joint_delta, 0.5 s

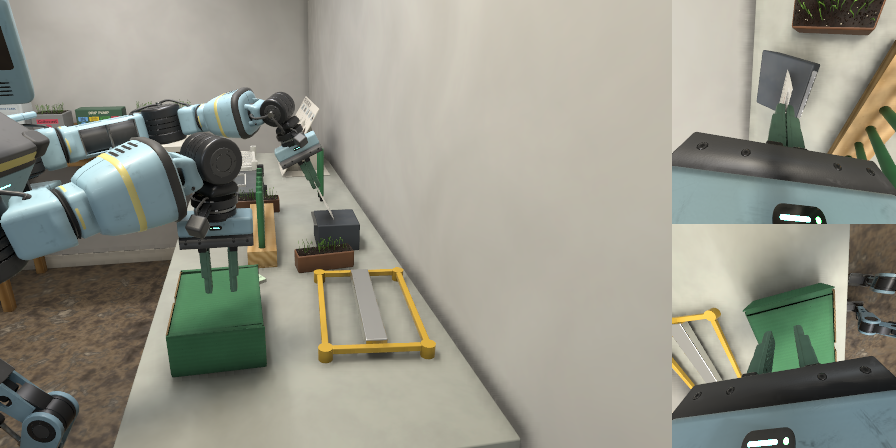R joints 127 10 -80 57 -92 101 -57, 638 -84 929, -1 0 -100, -97 -24 1, 28. L joints 132 42 -91 55 -98 75 -65, 731 436 951, 42 9 -90, -88 -19 -43, 0. Torso joints 317. Base. Camera 876 -781 1307, -7 93 -36, 100 8 0

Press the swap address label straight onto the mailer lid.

R501500500499500500499500 L605596477787414509703500 B500500500
